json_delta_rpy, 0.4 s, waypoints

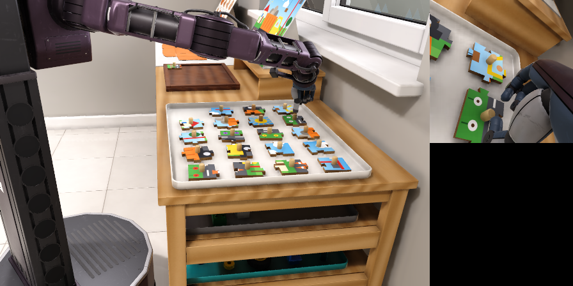R 536 -457 780, 0 0 -100, 85 52 0, 13, tips 14 22 90, 14 57 92, 5 37 62, -9 34 56, -18 32 50. Base. Camera -346 -1037 1161, 63 65 -43, 73 -69 2

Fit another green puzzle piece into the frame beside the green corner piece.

{"arm": {"position": {"x": 3.1, "y": 0.5, "z": -11.6}, "rotation": {"roll": -0.2, "pitch": 0.2, "yaw": -0.3}, "thumb": {"thumb_x": 0.0, "thumb_y": 2.0, "thumb_z": 0.0}, "index": {"index_x": 0.0, "index_y": -1.0, "index_z": 0.0}, "middle": {"middle_x": 0.0, "middle_y": -0.2, "middle_z": -0.5}, "ring": {"ring_x": 0.0, "ring_y": -0.1, "ring_z": 0.0}, "little": {"little_x": 0.3, "little_y": 0.0, "little_z": 0.0}}}
